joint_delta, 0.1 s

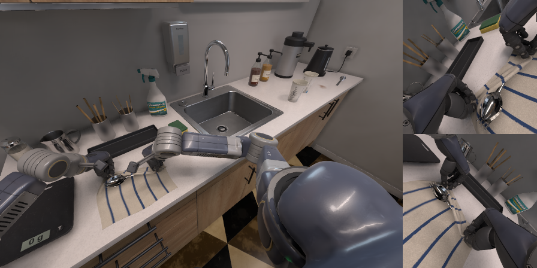R joints 40 68 -80 109 43 -82 49, 495 -96 25, 0 0 -100, 97 22 0, 0, tips 15 42 124, 21 51 126, 3 47 125, -12 47 122, -27 49 109. L joints 31 72 -78 84 60 -64 17, 578 60 15, 1 0 -100, -83 56 -1, 4, tips 15 -35 125, 21 -54 126, 4 -54 125, -13 -54 122, -28 -54 110. Torso joints 553. Base. Camera 103 -47 512, 62 -42 -66, -56 -83 0

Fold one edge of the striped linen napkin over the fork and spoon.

R499501501499501500499500t503517493i499488495m501496498r500501500l500501500 L504496496503498500500496t500494500i500506499m500505500r500505500l501506500 B500500500
